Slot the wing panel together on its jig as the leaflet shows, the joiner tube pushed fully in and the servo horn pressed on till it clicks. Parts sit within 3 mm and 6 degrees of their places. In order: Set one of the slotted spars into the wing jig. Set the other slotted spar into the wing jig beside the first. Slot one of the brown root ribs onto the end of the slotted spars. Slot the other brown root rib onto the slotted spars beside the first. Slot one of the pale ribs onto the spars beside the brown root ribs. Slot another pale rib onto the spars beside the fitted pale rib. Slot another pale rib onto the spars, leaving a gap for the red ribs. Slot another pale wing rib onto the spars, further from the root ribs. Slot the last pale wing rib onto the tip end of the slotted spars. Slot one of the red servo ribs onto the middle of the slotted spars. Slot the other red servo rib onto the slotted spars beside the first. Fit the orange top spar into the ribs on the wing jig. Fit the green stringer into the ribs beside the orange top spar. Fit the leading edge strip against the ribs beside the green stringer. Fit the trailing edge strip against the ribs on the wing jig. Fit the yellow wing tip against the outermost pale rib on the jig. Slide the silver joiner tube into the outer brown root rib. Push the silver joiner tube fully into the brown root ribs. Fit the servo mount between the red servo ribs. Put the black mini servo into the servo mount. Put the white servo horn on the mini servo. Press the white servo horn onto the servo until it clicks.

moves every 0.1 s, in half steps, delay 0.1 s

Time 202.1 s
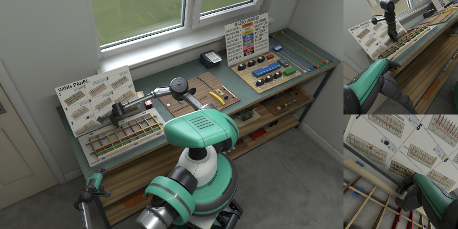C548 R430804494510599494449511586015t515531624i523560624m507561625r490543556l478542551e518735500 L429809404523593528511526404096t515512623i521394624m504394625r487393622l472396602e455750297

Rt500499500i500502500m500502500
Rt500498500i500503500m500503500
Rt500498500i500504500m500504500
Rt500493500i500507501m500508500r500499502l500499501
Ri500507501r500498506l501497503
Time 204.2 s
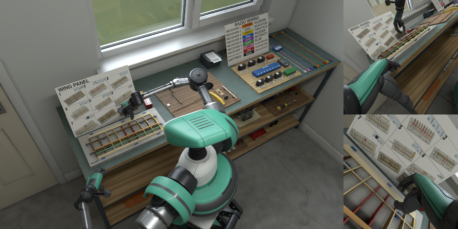C548 R451792503509600497431508572033t515523624i524571625m507571625r490540566l479539559e542729512 L429809404523593528511526404096t515512623i521394624m504394625r487393622l472396602e455750297

R604500537501470503500
R605500538501468503500
R607500540499468502500
R607500540499470502500
R605500538499470502500t501502500i499499500m500498499
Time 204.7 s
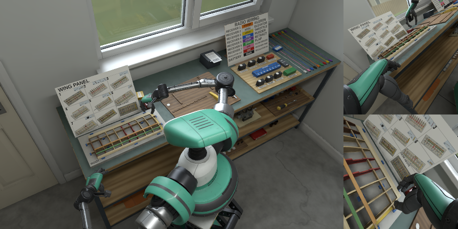C548 R478792514506600499413506549033t515523624i524571625m507571625r490540566l479539559e578736516 L429809404523593528511526404096t515512623i521394624m504394625r487393622l472396602e455750296

R605500538501470503500t501506499i499497500m499496499r500500498l500500499
R605500540501470503500t500501500i499500500m500499500r501500500l501500500
R607500540499470502500t500499500r500500501e589546436
R607500540499468502500i500501501r500500501l500500501e573544437
R605500540499468502500i501500500e560544439
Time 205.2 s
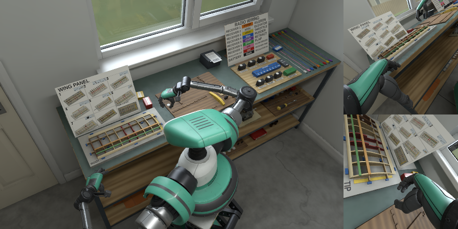C548 R508792526502600501402502521030t515525624i523570625m507569625r490540566l479539559e612751499 L429809404523593528511526404096t515512623i521394624m504394625r487393622l472396602e455750296

R605500540499468502500t500501500m500499500
R605500538499468502500t500500501i500499500m499500500
R607502538498470499500t500501500i500498500m500499500
R605500540498470499500t500506499i499496499m500497499r500500498l501500498e516518474
R605500540497468501500t500501500i500499500m500499500r499500500l501500500e508518484
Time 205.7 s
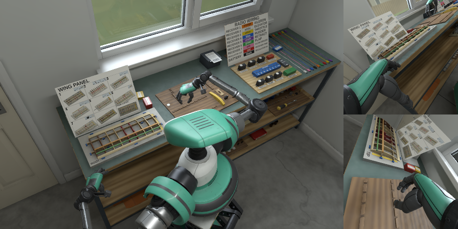C548 R535792537499600500400499494027t515526624i524568625m506568625r490540566l479539560e621758488 L429809404523593528511526404096t515512623i521394624m504394625r487393622l472396602e455750297

R605500540497468501500r500500501e503510492
R605500540498468499500t500498501i500501501r500500501l500500501e497504503
R605500540498468499500
R605500540498468499500t500501500i500499500m500499500
R605498540497468501500t500501500
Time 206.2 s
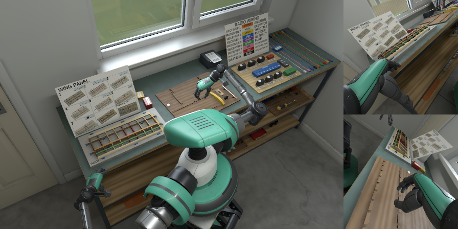C548 R562792548497600498406496466027t515526625i523568626m506568625r490540566l479539560e621759488 L429809404523593528511526404096t515512623i521394624m504394625r487393622l472396602e455750296

R603502539498468499500i500499500
R601510538498470499500
R582516532498476499500
R554522521499484497500
R528520512501490496500
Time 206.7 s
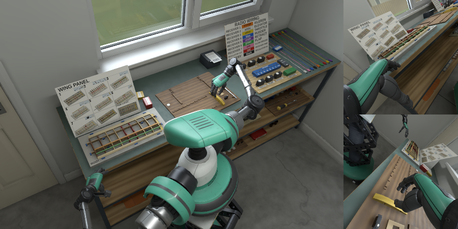C548 R583795556494600495416493447025t515527625i523567626m506567625r490540566l479539560e617755494 L429809404523593528511526404096t515512623i521394624m504394625r487393622l472396602e455750296

R513514507501494496500
R506508502
R502504501
hold
hold
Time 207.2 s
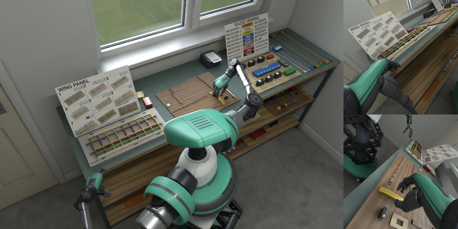C548 R586798557496600495418494444025t515527625i523567626m506567625r490540566l479539560e615754496 L429809404523593528511526404096t515512623i521394624m504394625r487393622l472396602e455750296

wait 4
R501510498
R501522498
R501524498500498500500
R500516500
R500508500
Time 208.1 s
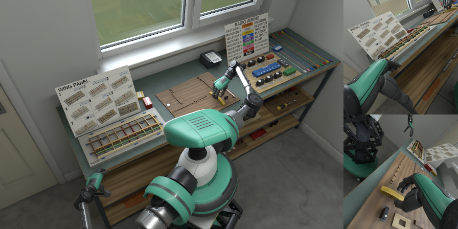C548 R586802557496600495418494443025t515527625i523567626m506567625r490540566l479539560e615754495 L429809404523593528511526404096t515512623i521394624m504394625r487393622l472396602e455750296

hold
hold
Rt500503500i500496500m500498500
Rt500506500i500494500m500495500
Ri500493500
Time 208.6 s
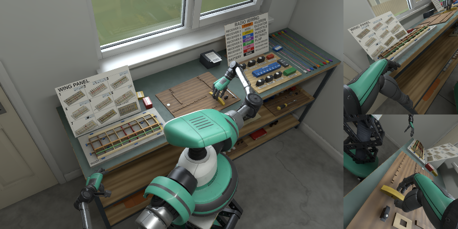C548 R586802557496600495418494443023t515528625i523565626m506566625r490540566l479539560e615754495 L429809404523593528511526404096t515512623i521394624m504394625r487393622l472396602e455750296

Rt500505500i500493500m500495500
Rt500505500i500493500m500495500
Rt500500499i500498499m500495500
Rt500504498i500495498m500499499
Rt501512496i499493497m500497498r500500498l500500498
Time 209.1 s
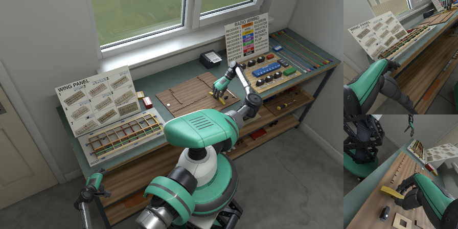C548 R586802557496600496418494443014t515531625i524559626m506559626r490540566l479539560e615754495 L429809404523593528511526404096t515512623i521394624m504394625r487393622l472396602e455750296

Rt502519494i498491497m500495497r500500497l501500497
Rt502520494i498491497m500493497
Rt503519494i498490497r500500497l501501497
Rr500500497
Rl500500498
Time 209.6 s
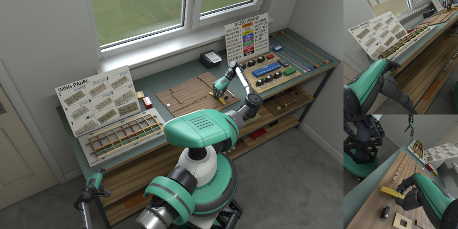C548 R586802557496600495418494443011t515533624i524558626m507560625r490540562l479540556e615754495 L429809404523593528511526404096t515512623i521394624m504394625r487393622l472396602e455750296

Rr500500497l500500498
R500496500
R500478500r500501497l500501498
R500460500
R500460500
R500470500r500501498l500501498
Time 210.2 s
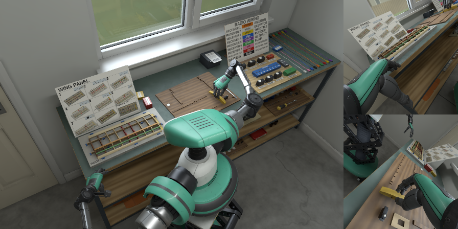C548 R586797557496600496418494443011t515533624i524558626m507560625r490541558l479540553e615753495 L429809404523593528511526404096t515512623i521394624m504394625r487393622l472396602e455750296

R500484500
hold
Rt503518494r499501499l500501499
hold
R497498497
R483488490499502502500
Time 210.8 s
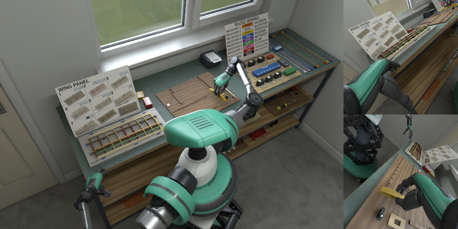C548 R586794557496600495418494443011t515533624i524558626m507560625r490542556l478542551e615753496 L429809404523593528511526404096t515512623i521394624m504394625r487393622l472396602e455750296

R462480480497502503500
R437480469496502505500
R417488458494504506500
R409496452493504508500
R407500452492504510500
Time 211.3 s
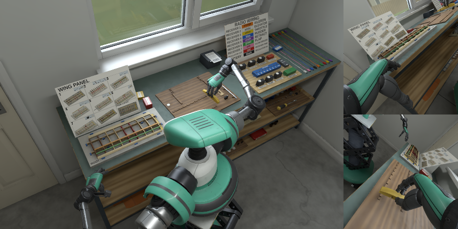C548 R569791548493599492417489445011t515533624i524558626m507560625r490542556l478542551e619755492 L429809404523593528511526404096t515512623i521394624m504394625r487393622l472396602e455750296

R407500452492504510500
R406500449493506508500t504518494m499492496r500501500
R406500449493506508500
R405500451494504511500e498510499
R407500452494504511500e494510504
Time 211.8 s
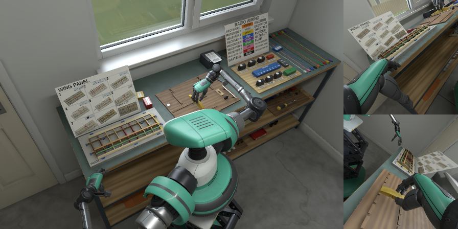C548 R547791535487598486416482449011t515533624i524558626m507560625r490543556l478542551e620756490 L429809404523593528511526404096t515512623i521394624m504394625r487393622l472396602e455750296

R407498452494504511500e493502508
R405500451493504508500e492498512
R405500451493506508500
R405500451494506511500
R405500451494504511500
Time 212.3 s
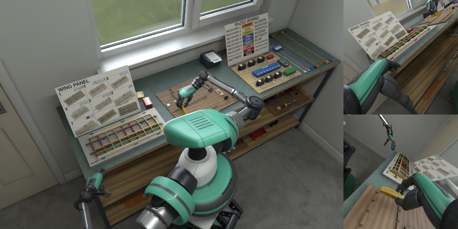C548 R523791521480596481416473454011t516533624i524558626m507560625r490543556l478542551e617756493 L429809404523593528511526404096t515512623i521394624m504394625r487393622l472396602e455750296

R407500452495504509500
R407500452495504509500
R412502454495504509500
R421504459495504509500
R442506471497504508500
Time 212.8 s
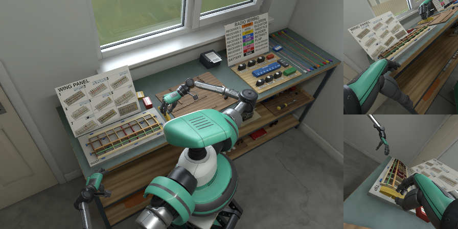C548 R500791508473593476416465458011t516533624i524558626m507560625r490543556l478542551e610752501 L429809404523593528511526404096t515512623i521394624m504394625r487393622l472396602e455750296

R462506480
R480506491499502504500
R489504494
R496502499
hold
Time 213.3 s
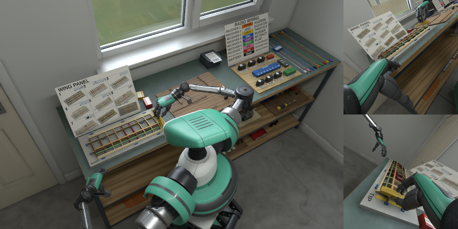C548 R492792504470592475417462460011t516533624i524558626m507560625r490543556l478542551e605749504 L429809404523593528511526404096t515512623i521394624m504394625r487393622l472396602e455750296

hold
R500500500
hold
hold
Ri498489496m499493497
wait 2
R502510501500496500500
R502520501502492501500
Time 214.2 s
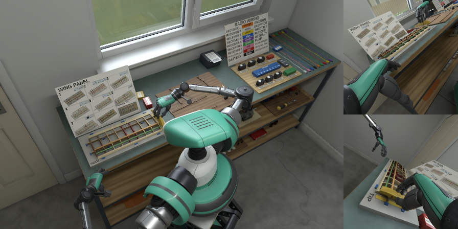C548 R492793504469592475417462460011t516533624i525558626m506560625r490543556l478542551e605749504 L429809404523593528511526404096t515512623i521394624m504394625r487393622l472396602e455750296

R502524501500492500500
R500522500
R498520499
R498516499
hold
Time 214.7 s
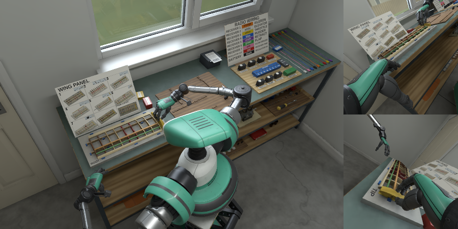C548 R492798504470592474419461456011t516533624i525558626m506560625r490543556l478542551e603748506 L429809404523593528511526404096t515512623i521394624m504394625r487393622l472396602e455750296

hold
hold
hold
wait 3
Rt501509498i498494498m500497499
Rt500501500i500499500m500499500
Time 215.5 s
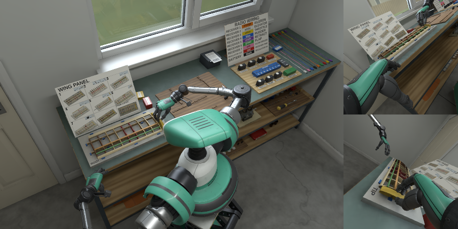C548 R492799504470592474419461456011t516533624i525558626m506560625r490543556l478542551e603748506 L429809404523593528511526404096t515512623i521394624m504394625r487393622l472396602e455750296

Rt500499500i500501500m500501500
Rt500499500i500502500m500502500
Rt500499500i500503500m500503500
Rt500498500i500503500m500503500
Rt500497500i500503500
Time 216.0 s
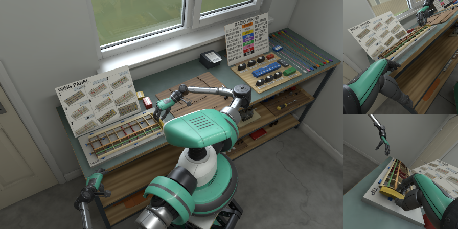C548 R492799504470592474419461456016t515530625i525561626m506562625r490543556l478542551e603748506 L429809404523593528511526404096t515512623i521394624m504394625r487393622l472396602e455750296

Rt500499500m500500499
Ri500503499m500500499r500499502l500499501
Rm500501500r500498506l501498505
Ri499501500m500501501r500499505l500498504
Ri499500500r500499503l501498506
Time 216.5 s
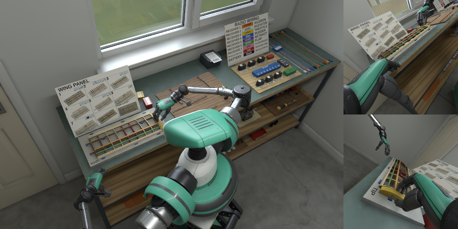C548 R492799504470592474419461456021t515529625i525565625m506564624r490541559l478540553e603748506 L429809404523593528511526404096t515512623i521394624m504394625r487393622l472396602e455750296

Rr500498503
Rr500498504l501499504
R501494498
R501486498r500500502
R507476505503506499500r500501501
